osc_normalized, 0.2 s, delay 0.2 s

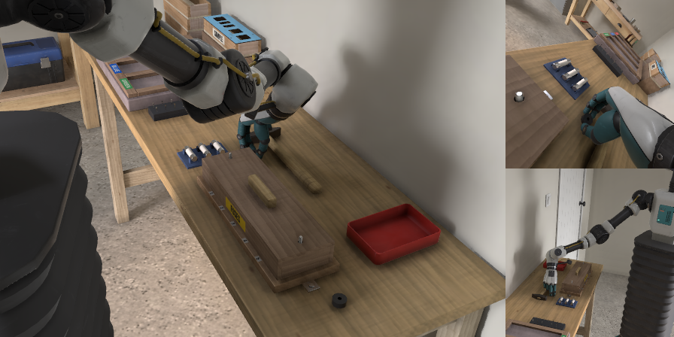R 514 -445 816, 0 0 -100, 82 57 0, 16, tips 15 31 124, 23 63 124, 6 62 124, -10 43 56, -22 41 51. Base. Camera -591 -311 1504, 83 -10 -55, -11 -99 1

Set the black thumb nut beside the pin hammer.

[0.000, 0.000, 0.000, 0.000, 0.000, 0.000, 0.68, 0.000, -0.069, 0.018, 0.007, 0.038, 0.012, 0.000, 0.038, 0.012, 0.000, 0.000, 0.000, 0.000, 0.000, 0.000, 0.000, 0.000, 0.000]
